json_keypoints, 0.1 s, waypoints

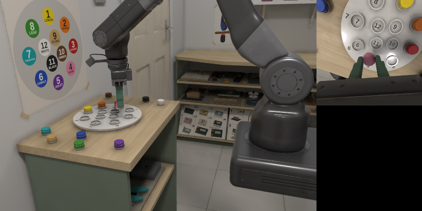R 562 -53 74, 0 1 -100, 50 -87 -1, 28. Base. Camera 136 750 383, 32 -89 -34, -94 -33 -3
{"arm": {"points": [561.4, -54.2, 193.6, 549.5, -32.1, 73.7, 573.7, -74.0, 73.4]}, "base": [0.0, 0.0, 0.000]}

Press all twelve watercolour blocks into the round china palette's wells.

{"arm": {"points": [563.3, -100.3, 188.7, 557.8, -91.6, 68.8, 568.0, -109.2, 68.7]}, "base": [0.3, 0.1, 0.000]}
